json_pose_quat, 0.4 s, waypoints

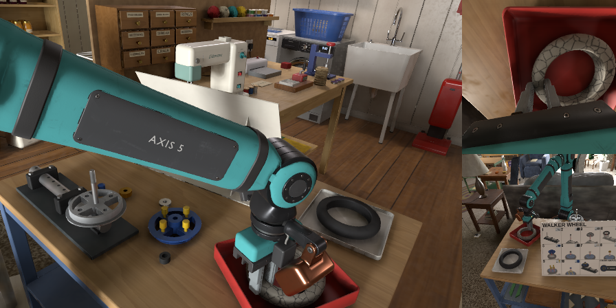R 611 -29 31, 0 0 -100, 98 18 0, 22. Camera 337 -352 488, 45 77 -45, 88 -47 7
{"arm": {"position": [0.611, -0.029, 0.031], "rotation": [0.001, -0.641, -0.768, -0.001], "gripper": 0.022}}

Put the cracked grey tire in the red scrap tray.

{"arm": {"rotation": [0.003, -0.641, -0.767, 0.002], "gripper": 0.038}}
